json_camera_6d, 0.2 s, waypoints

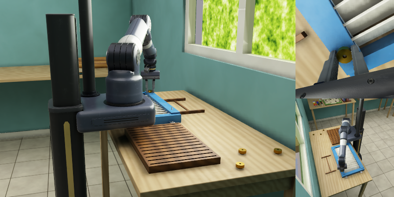R 14 -47 1877, 0 97 24, -100 1 -4, 25. Base. Camera 448, 0 -97 -24
{"arm": {"position": [0.014, -0.047, 1.877], "rotation": [0.047, 0.244, -0.969, -0.999, 0.015, -0.045], "gripper": 0.025}, "base": [0.000, 0.000, 0.000]}

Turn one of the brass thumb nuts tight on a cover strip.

{"arm": {"position": [0.014, -0.047, 1.877], "rotation": [0.039, 0.244, -0.969, -0.999, 0.013, -0.037], "gripper": 0.035}, "base": [0.000, 0.000, 0.000]}
